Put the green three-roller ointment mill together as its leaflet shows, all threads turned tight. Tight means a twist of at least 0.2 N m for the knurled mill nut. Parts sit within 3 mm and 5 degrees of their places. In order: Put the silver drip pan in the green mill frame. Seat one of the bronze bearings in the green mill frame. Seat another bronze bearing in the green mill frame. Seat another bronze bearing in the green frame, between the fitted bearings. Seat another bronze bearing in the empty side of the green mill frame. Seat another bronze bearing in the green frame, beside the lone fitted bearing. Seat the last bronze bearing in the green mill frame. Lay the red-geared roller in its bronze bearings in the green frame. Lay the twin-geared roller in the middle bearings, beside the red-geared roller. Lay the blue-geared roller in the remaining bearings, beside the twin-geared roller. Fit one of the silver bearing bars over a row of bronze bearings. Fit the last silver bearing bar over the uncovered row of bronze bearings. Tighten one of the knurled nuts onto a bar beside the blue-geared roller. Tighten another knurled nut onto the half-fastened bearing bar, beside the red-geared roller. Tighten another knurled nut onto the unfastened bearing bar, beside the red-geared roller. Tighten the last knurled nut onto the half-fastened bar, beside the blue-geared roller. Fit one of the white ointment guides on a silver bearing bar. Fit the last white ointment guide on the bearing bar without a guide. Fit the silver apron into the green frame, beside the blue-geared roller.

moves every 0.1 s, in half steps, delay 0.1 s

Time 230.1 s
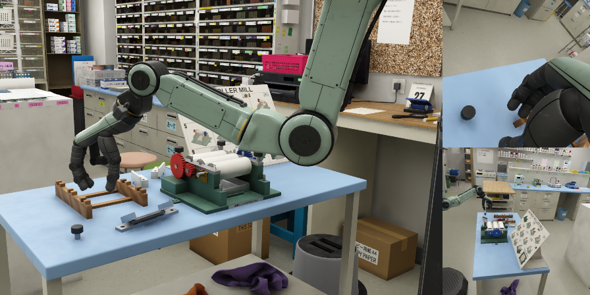C513 R431581492501600500405501530040t519527649i531586650m508585650r487548579e540544466

R472532459
R488526482
R497516497
hold
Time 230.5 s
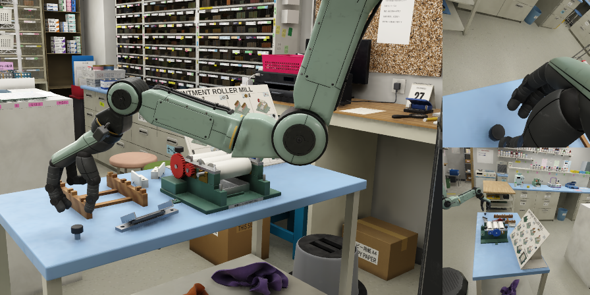C513 R425588484501600500403501526040t519527649i531586650m508585650r487548579e539544465

hold
hold
R500522500
R498544501
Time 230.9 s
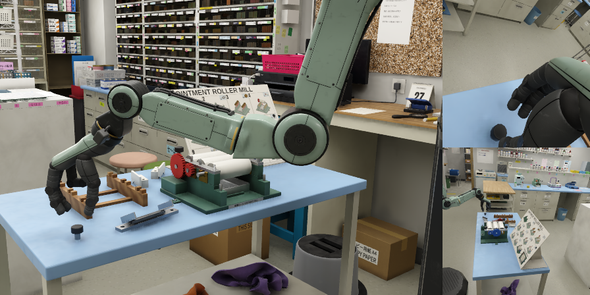C513 R425588485500600500403500526040t519527649i531586650m508585650r487548579e539544465

R499550502
R499544502
R500526500
R500508500
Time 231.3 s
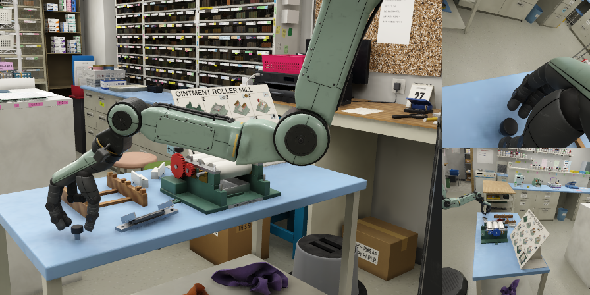C513 R425599485501600500403501526040t519527649i531586650m508585650r487548579e539544465

hold
hold
Rt500503500i500498500m500498500
Rt500506500i500495500m500495500
Ri500495500
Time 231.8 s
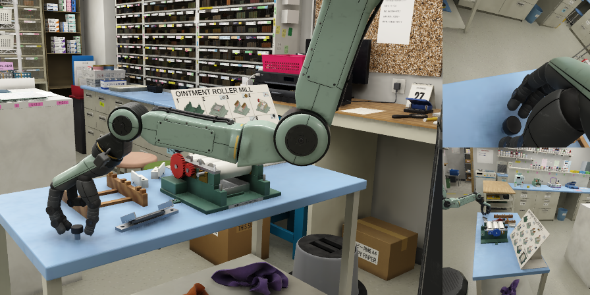C513 R425599485500600500403500526037t519528649i531585650m508584650r487548579e539544465

Rt500506500i500495500m500495500
Rt500505500i500495500m500495500
Rt500505500i500495500m500495500
Rt500505500i500494500m500495500
